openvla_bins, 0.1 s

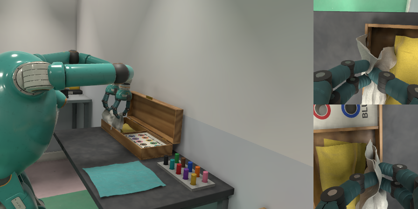R -191 61 1574, -12 98 17, -87 -2 -49, 0, tips 0 8 140, 12 24 146, -12 23 146. L -288 25 1705, -25 96 8, 84 18 51, 0, tips 0 12 142, 12 -3 142, -12 1 145. Base. Camera 508, 6 -98 -19

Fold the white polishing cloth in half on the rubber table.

127 128 128 128 128 129 0 128 128 128 128 128 128 128 128 128 127 128 127 128 128 128 0 128 128 128 128 128 128 128 128 128 128 128 128
